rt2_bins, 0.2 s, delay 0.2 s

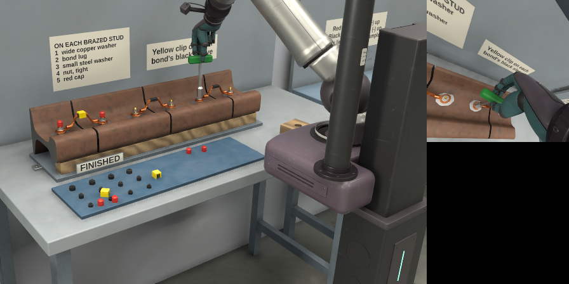R 683 -51 1043, -3 0 -100, 97 -26 -3, 14, tips 15 33 124, 24 62 125, 7 62 125, -10 43 56, -22 42 51. Base. Camera -712 1003 1539, 71 -57 -41, -61 -79 4

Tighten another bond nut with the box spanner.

0 127 129 128 128 128 212 255 128 128 128 128 128 128 128 128 128 128 128 128 128 128 128 128 128 128
